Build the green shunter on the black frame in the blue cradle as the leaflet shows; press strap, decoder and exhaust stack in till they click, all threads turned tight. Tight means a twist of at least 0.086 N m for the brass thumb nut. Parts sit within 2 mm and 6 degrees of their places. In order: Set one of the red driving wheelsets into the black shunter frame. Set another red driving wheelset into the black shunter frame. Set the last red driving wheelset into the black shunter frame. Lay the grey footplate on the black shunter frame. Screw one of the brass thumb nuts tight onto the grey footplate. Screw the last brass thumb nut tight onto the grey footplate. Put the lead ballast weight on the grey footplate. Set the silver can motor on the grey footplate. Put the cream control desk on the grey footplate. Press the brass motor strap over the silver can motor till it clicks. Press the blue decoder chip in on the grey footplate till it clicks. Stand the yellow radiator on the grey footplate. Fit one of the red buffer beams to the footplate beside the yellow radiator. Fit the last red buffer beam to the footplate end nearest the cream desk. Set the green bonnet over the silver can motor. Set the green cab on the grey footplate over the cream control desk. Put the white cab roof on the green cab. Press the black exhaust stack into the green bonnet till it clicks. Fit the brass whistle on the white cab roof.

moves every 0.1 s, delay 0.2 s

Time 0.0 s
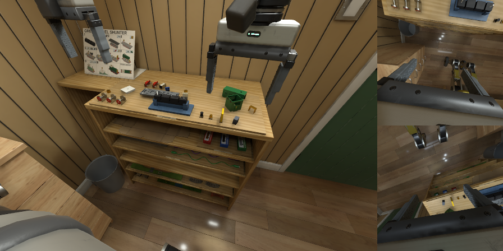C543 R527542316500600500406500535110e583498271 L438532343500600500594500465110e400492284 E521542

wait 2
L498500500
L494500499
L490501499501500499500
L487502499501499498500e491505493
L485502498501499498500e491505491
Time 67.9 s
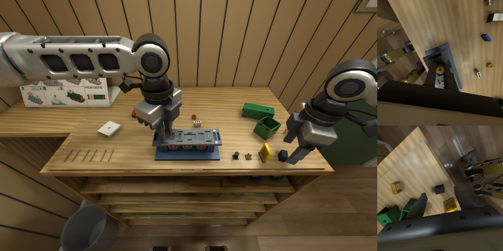C545 R574588309500600500467500406067e627530260 L485580315500600500568500573018e415522297 E500545

L500500500500555500500
L500500500500555500500e499502500
L500500499500555500500
L500500499500555500500
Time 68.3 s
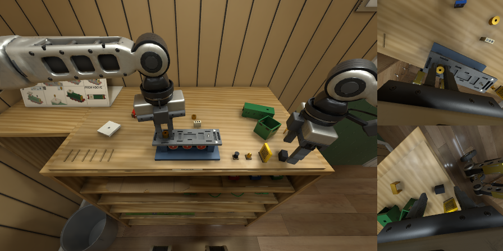C545 R574587309500600500467500406067e627529260 L485579315500600500600500499018e415524297 E500545

L500500500500555500500
L500500500500555500500e500501500
L500500500500554500500
L500500500500554500500
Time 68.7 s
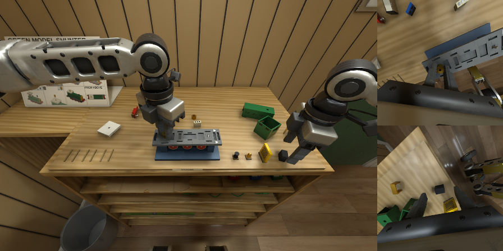C545 R574587309500600500467500406067e627530260 L485580315500600500567500426018e415526297 E500545

L499500500500555500500
L499500500500555500500e500501500
L499500500500555500500
L500500500500555500500
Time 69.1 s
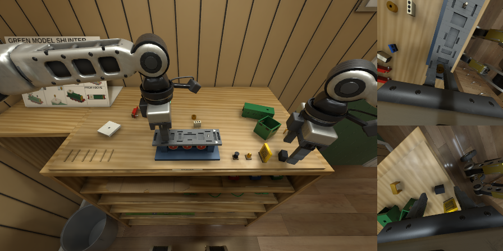C545 R574588309500600500467500406067e627530260 L485580315500600500491500400018e415527297 E500545

L500500500500555500500
L500500500500555500500e500499500
L500500500501555500500
L500500500501555500500
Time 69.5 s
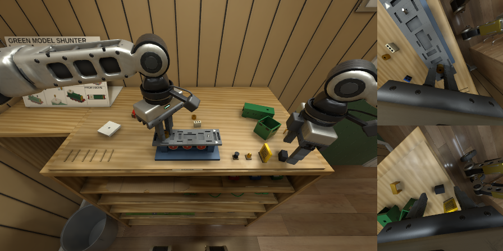C545 R574588309500600500467500406067e627530260 L485580315500600500421500439018e415528298 E500545

L500500500500554500500
L500500500500554500500
L500500500500555500500e500501500
L500500500500555500500
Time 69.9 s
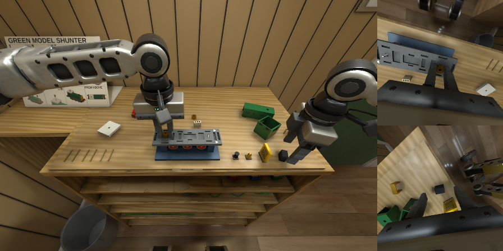C545 R574587309500600500467500406067e627529260 L485580315500600500401500517018e415530298 E500545

L500500500500554500500
L500500500500547500500
L500500500500537500500
L500500500500521500500e500499500
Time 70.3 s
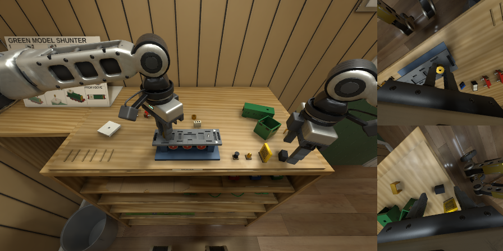C545 R574587309500600500467500406067e627529260 L485580315500600500442500581018e415530298 E500545

L500500500500507500500
hold
hold
L500500500500485500510
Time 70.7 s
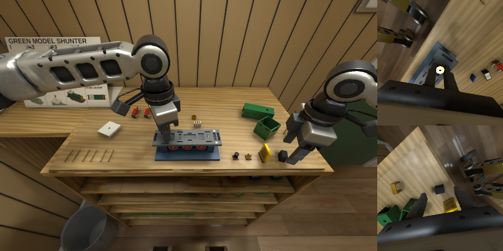C545 R574588309500600500467500406067e627530260 L485580315500600500458500591018e415531298 E500545

L500500500500469500508
L500500500500456500500e501496500
L500500500500449500500
L500500500500446500500
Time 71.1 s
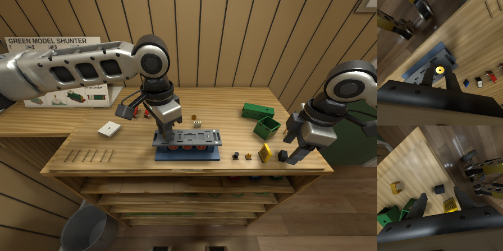C545 R574588309500600500467500406067e627530260 L485580315500600500426500567026e415530298 E500545

L500500500500445500500
L500500500500444500500e501496500
L500500500500444500500
L500500500500445500500
